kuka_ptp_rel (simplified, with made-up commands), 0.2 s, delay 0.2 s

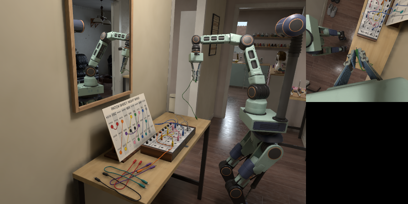R joints 70 24 65 84 -7 90 73, 447 -111 1191, -5 27 -96, 98 19 0, 11. Torso joints 360. Base. Camera 622 1502 1450, 8 -96 -28, -99 -9 3

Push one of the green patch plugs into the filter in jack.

PTP_REL {A1 -4.92, A2 -0.30, A3 -0.84, A4 5.03, A5 -5.08, A6 -6.27, A7 0.20}
GRIP(0.0)
